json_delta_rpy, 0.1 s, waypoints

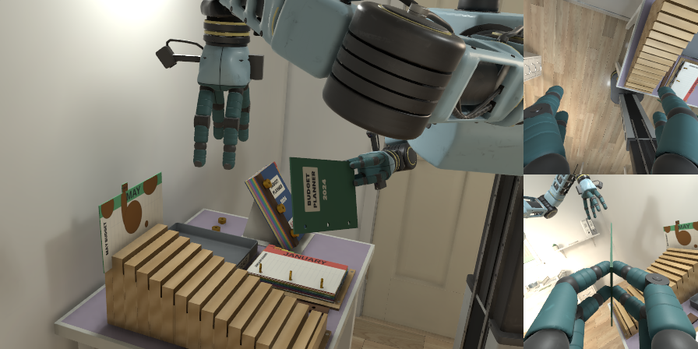R 198 -160 307, 55 83 5, 79 -51 -34, 0, tips 19 -5 130, 19 7 130, -19 7 131, -19 -5 130. L 415 217 461, 0 0 -100, 0 -100 0, 112, tips 19 66 131, 19 -66 131, -19 -66 131, -19 66 131. Base. Camera 301 895 663, 8 -94 -33, -99 -11 6

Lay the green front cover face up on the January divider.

{"right": {"position": {"x": -4.4, "y": -16.0, "z": -3.5}, "rotation": {"roll": 5.7, "pitch": 3.1, "yaw": -4.8}, "thumb": {"thumb_x": 0.0, "thumb_y": 21.1, "thumb_z": -13.3}, "index": {"index_x": 0.0, "index_y": -32.0, "index_z": -23.3}, "middle": {"middle_x": 0.0, "middle_y": -32.9, "middle_z": -24.4}, "ring": {"ring_x": 0.0, "ring_y": 31.3, "ring_z": -22.6}}, "left": {"position": {"x": 0.8, "y": 0.4, "z": -0.1}, "rotation": {"roll": 0.0, "pitch": -0.1, "yaw": 0.0}}, "base": {"forward": 0.5, "left": -0.8, "turn_left": 0.0}}
